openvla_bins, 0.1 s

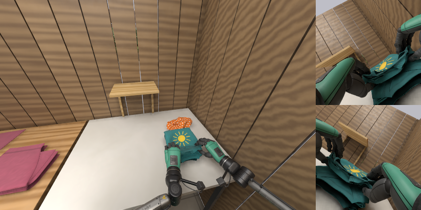R 235 247 615, -39 24 89, -28 -95 13, 14, tips 15 32 124, 21 62 126, 3 60 125, -13 62 122, -29 66 110. L 98 257 593, 11 18 98, -1 98 -18, 14, tips 16 -33 124, 21 -61 126, 3 -63 126, -13 -62 122, -29 -64 110. Base. Camera 1392, -1 -86 -50

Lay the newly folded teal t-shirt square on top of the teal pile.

128 127 128 128 128 128 98 127 127 128 128 128 128 129 131 129 128 130 127 128 128 128 128 127 128 128 129 129 97 128 128 128 128 130 128 128 127 128 128 127 128 128 127 128 128 128 128
